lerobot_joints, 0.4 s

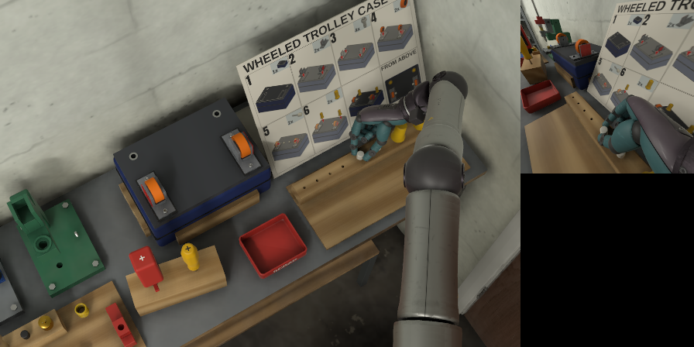R joints 16 84 -15 41 -119 -86 99, 623 -63 818, -46 37 -81, 63 78 0, 5, tips 15 32 125, 16 59 127, 7 44 75, -10 40 66, -21 39 60. Torso joints 716. Base. Camera -82 262 2330, 42 -6 -91, -17 -99 -1
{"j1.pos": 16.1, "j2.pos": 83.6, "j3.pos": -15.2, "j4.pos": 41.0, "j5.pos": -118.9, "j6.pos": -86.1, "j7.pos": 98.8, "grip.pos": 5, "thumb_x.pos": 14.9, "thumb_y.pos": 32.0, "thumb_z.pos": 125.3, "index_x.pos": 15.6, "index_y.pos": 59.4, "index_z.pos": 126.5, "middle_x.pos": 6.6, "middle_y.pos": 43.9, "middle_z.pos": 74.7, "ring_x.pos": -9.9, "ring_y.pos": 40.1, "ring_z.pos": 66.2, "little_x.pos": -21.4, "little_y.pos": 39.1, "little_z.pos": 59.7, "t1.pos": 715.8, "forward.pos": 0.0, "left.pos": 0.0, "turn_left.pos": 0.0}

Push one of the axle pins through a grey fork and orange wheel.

{"j1.pos": 16.1, "j2.pos": 83.6, "j3.pos": -15.2, "j4.pos": 41.0, "j5.pos": -118.9, "j6.pos": -86.1, "j7.pos": 98.8, "grip.pos": 0, "thumb_x.pos": 15.8, "thumb_y.pos": 43.9, "thumb_z.pos": 121.2, "index_x.pos": 16.8, "index_y.pos": 49.4, "index_z.pos": 122.5, "middle_x.pos": 6.6, "middle_y.pos": 43.9, "middle_z.pos": 71.7, "ring_x.pos": -9.9, "ring_y.pos": 40.1, "ring_z.pos": 63.2, "little_x.pos": -20.4, "little_y.pos": 39.1, "little_z.pos": 56.6, "t1.pos": 715.8, "forward.pos": 0.0, "left.pos": 0.1, "turn_left.pos": 0.0}
